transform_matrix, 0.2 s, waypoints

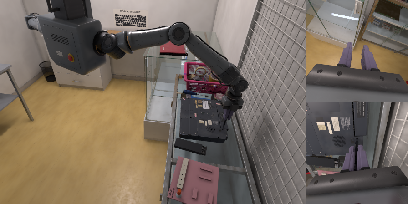R 207 -850 1083, 0 0 -100, 55 -84 0, 9. L 478 259 1164, 43 -61 -67, -82 -57 0, 26. Base. Camera -663 -917 1758, 68 42 -60, 53 -84 2
right matrix: 0.838 0.545 -0.001 0.207 0.545 -0.838 0.000 -0.850 -0.001 -0.001 -1.000 1.083; gripper: 0.009
left matrix: 0.381 -0.820 0.427 0.478 -0.548 -0.572 -0.610 0.259 0.745 -0.001 -0.667 1.164; gripper: 0.026
base: 0.000 0.000 0.000

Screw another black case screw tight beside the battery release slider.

right matrix: 0.808 0.589 -0.001 0.206 0.589 -0.808 0.000 -0.849 -0.001 -0.001 -1.000 1.080; gripper: 0.000
left matrix: 0.381 -0.820 0.427 0.477 -0.548 -0.572 -0.611 0.259 0.745 -0.001 -0.667 1.164
